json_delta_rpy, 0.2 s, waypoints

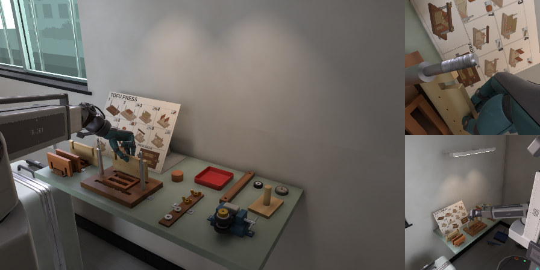R 611 255 106, 7 -48 -87, 99 14 0, 8, tips 15 36 122, 23 59 122, 6 58 123, -7 28 65, -17 31 58. Base. Camera -30 -585 597, 74 57 -36, 61 -79 2

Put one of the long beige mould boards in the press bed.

{"arm": {"position": {"x": 0.3, "y": -0.1, "z": -1.1}, "rotation": {"roll": 0.4, "pitch": 0.1, "yaw": 1.3}, "grip": 0.00, "thumb": {"thumb_x": -0.5, "thumb_y": 11.0, "thumb_z": -4.0}, "index": {"index_x": -0.5, "index_y": -3.4, "index_z": -0.7}, "middle": {"middle_x": -0.4, "middle_y": -7.1, "middle_z": -3.0}, "ring": {"ring_x": -0.4, "ring_y": 0.1, "ring_z": -1.3}, "little": {"little_x": 0.9, "little_y": 0.2, "little_z": 1.9}}, "base": {"forward": 0.1, "left": -0.2, "turn_left": 0.0}}
